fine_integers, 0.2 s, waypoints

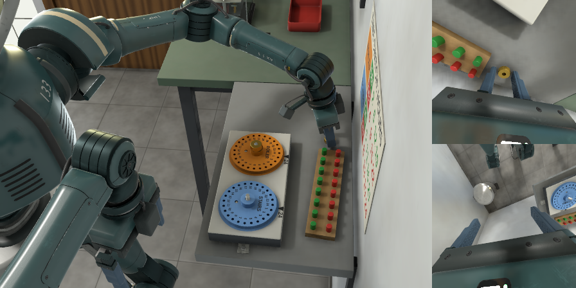R 344 -92 247, 0 0 -100, 0 100 0, 110. L 532 445 20, 19 9 -98, -42 91 0, 34. Base. Camera 653 -405 885, -31 62 -72, 93 36 -9
34376,-9188,24699,-1,31412,0,11000,53181,44489,2009,-6351,28648,743,3350,0,0,0

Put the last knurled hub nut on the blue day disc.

34368,-9216,24703,-1,31412,0,11000,53182,44489,1709,-6483,28636,772,1450,41,14,1
